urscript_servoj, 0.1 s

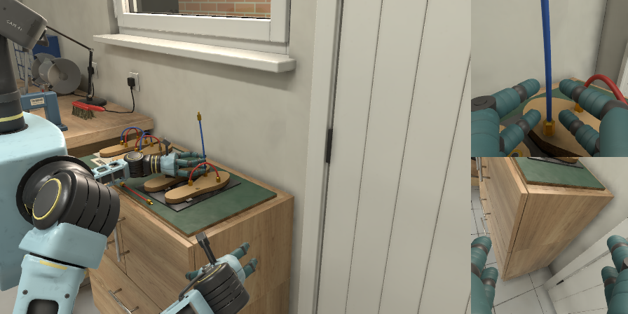R joints -40 17 34 141 -94 72 -172, 340 -234 70, 56 68 -48, 83 -41 38, 112, tips 19 -66 131, 19 66 131, -19 66 131, -19 -66 131. L joints 16 26 -5 81 109 -40 9, 639 223 83, 77 -64 -1, -64 -77 1, 18, tips 19 17 131, 19 -17 131, -19 -17 131, -19 18 131. Torso joints 625. Base. Camera -99 -772 599, 62 69 -37, 74 -67 -1
servoj([-0.6994, 0.3052, 0.6007, 2.4599, -1.6345, 1.2603, -3.0066]) # right
rq_move(0) # right
set_thumb([0.019, -0.066, 0.131]) # right
set_index([0.019, 0.066, 0.131]) # right
set_middle([-0.019, 0.066, 0.131]) # right
set_ring([-0.019, -0.066, 0.131]) # right
servoj([0.2707, 0.4481, -0.0804, 1.4123, 1.9052, -0.6996, 0.1581]) # left
rq_move(213) # left
set_thumb([0.019, 0.017, 0.131]) # left
set_index([0.019, -0.017, 0.131]) # left
set_middle([-0.019, -0.017, 0.131]) # left
set_ring([-0.019, 0.018, 0.131]) # left
set_torso([0.625])
set_base([0.000, 0.000, 0.0000])

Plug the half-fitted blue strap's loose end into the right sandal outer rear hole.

servoj([0.2552, 0.4597, -0.0729, 1.4338, 1.9068, -0.6997, 0.1696]) # left
rq_move(215) # left
set_base([0.000, 0.000, -0.0001])
